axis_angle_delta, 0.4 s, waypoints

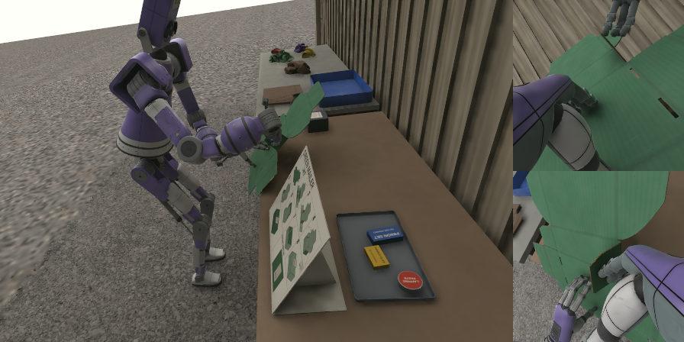R 458 -160 977, -64 62 -44, 75 39 -54, 96, tips 15 -12 123, 22 106 124, 4 106 125, -13 107 122. L 428 -34 802, 78 -1 -63, -63 1 -78, 96, tips 15 11 123, 21 -106 124, 4 -106 125, -13 -107 122. Base. Camera 541 -1317 1532, -9 84 -53, 99 3 -13

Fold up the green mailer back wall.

right position: 2.2 -4.1 -1.4; rotation: -0.54 -0.26 -0.80 13.2; thumb: 0.0 0.0 0.0; index: -0.1 0.0 0.0; middle: 0.1 0.0 0.0; ring: 0.0 0.0 0.0
left position: 0.5 0.1 -0.3; rotation: -0.21 -0.86 0.47 0.5; gripper: 8.7; thumb: 0.3 -0.2 0.0; index: 0.0 0.0 0.0; middle: 0.0 0.4 0.0
base: 0.0 0.0 0.0
